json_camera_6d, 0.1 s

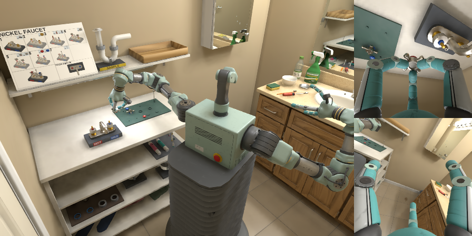R 635 -82 1174, -52 -38 77, 85 -26 45, 142, tips 0 -82 147, 71 41 147, -71 41 147. L -374 -57 1438, -29 72 63, -8 64 -77, 18, tips 0 18 132, 16 -9 133, -13 -8 132. Base. Camera 861, -1 -84 -54
{"right": {"position": [0.635, -0.082, 1.174], "rotation": [-0.027, -0.891, -0.453, 0.855, -0.256, 0.452], "gripper": 0.142, "thumb": [0.000, -0.082, 0.147], "index": [0.071, 0.041, 0.147], "middle": [-0.071, 0.041, 0.147]}, "left": {"position": [-0.374, -0.057, 1.438], "rotation": [0.953, 0.276, 0.127, -0.081, 0.635, -0.768], "gripper": 0.018, "thumb": [0.000, 0.018, 0.132], "index": [0.016, -0.009, 0.133], "middle": [-0.013, -0.008, 0.132]}, "base": [0.000, 0.000, 0.000]}

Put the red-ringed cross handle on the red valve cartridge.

{"right": {"position": [0.635, -0.082, 1.174], "rotation": [-0.027, -0.891, -0.454, 0.855, -0.256, 0.452], "gripper": 0.142, "thumb": [0.000, -0.082, 0.147], "index": [0.071, 0.041, 0.147], "middle": [-0.071, 0.041, 0.147]}, "left": {"position": [-0.421, -0.045, 1.395], "rotation": [0.961, 0.177, 0.213, 0.057, 0.626, -0.778], "gripper": 0.004, "thumb": [0.000, 0.008, 0.126], "index": [0.002, -0.002, 0.123], "middle": [-0.002, -0.001, 0.124]}, "base": [0.000, 0.000, 0.000]}
